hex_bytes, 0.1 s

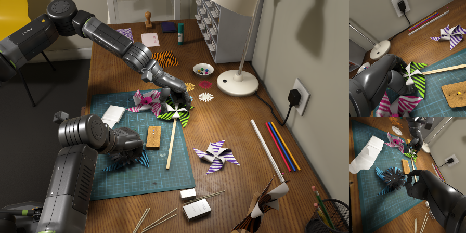R -136 632 522, 0 100 0, 58 0 81, 0, tips 33 78 94, 29 110 121, 5 40 64, -10 37 59, -22 38 55. L 3 684 779, 7 98 -20, -99 4 -16, 37, tips 15 -11 124, 15 -83 126, 6 -43 73, -10 -41 65, -22 -40 58. Camera 1454, 0 68 74, 100 0 0

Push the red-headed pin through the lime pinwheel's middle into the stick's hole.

800800800800800800FFF80080080080080080080080080080080080080080080080080080080080080097E80081F8007FF7EB800800800810800800800809800811
